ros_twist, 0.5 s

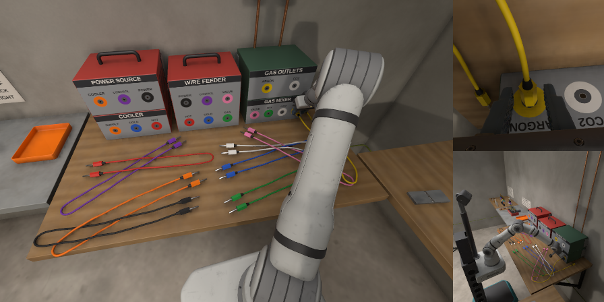R 669 -384 61, 51 -4 -86, 8 100 0, 34. Base. Head -15 47. Camera 1 130 624, 66 -17 -73, -25 -97 0

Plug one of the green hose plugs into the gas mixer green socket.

twist: {linear: {x: -0.073, y: 0.055, z: 0.081}, angular: {x: -0.01, y: 0.07, z: 0.50}}
gripper: {position: 0.058}
cmd_vel: {linear: {x: 0.000, y: 0.000}, angular: {z: 0.000}}
head: {pan: 0.00, tilt: 0.00}
